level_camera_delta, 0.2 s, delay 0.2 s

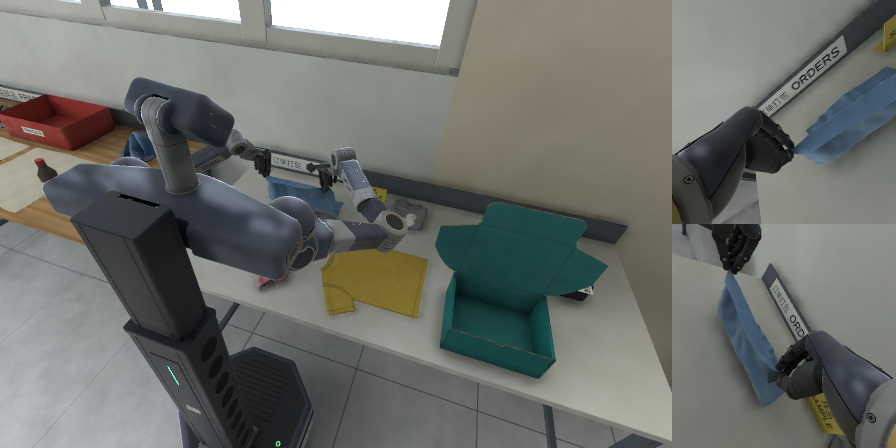R -15 769 1088, -3 100 8, -35 -9 93, 0, tips 15 40 123, 21 54 125, 4 56 124, -13 52 122, -28 53 109. L -254 771 1170, 4 100 8, -38 8 -92, 0, tips 15 -39 124, 22 -51 126, 4 -45 124, -13 -47 122, -28 -49 109. Base. Camera 923, 2 66 75, 100 -4 0

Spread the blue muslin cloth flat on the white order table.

R490532470497500499499t500503499i500497499m500501500r500500500l500500500 L490531469497500502500t501491497i499507498m500501500r500499500l500500500 B500500500
